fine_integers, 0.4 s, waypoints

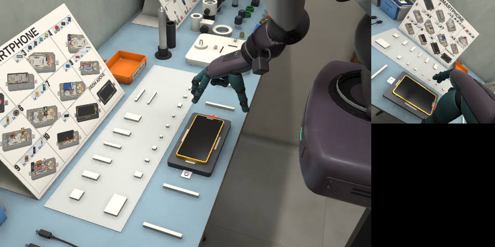R 336 -99 149, 0 0 -100, 100 0 0, 96, tips 15 -12 123, 24 106 124, 6 106 125, -10 40 66, -22 39 60. Camera 189 556 674, 25 -71 -66, -94 -34 1
33639,-9887,14918,22135,22236,-35,9600,1517,-1224,12299,2367,10560,12435,643,10627,12539,-980,3975,6595,-2162,3917,5966

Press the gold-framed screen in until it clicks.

done
